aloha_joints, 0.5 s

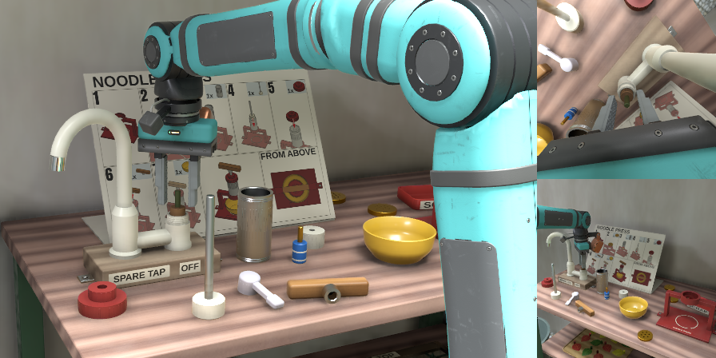R joints 8 8 94 0 78 44, 731 -95 113, 0 0 -100, 79 62 0, 36. Camera -227 665 515, 68 -68 -29, -70 -72 4
[0.142, 0.140, 1.634, 0.000, 1.366, 0.766, 0.32]

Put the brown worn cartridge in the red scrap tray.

[0.143, 0.142, 1.632, 0.002, 1.366, 0.765, 0.00]
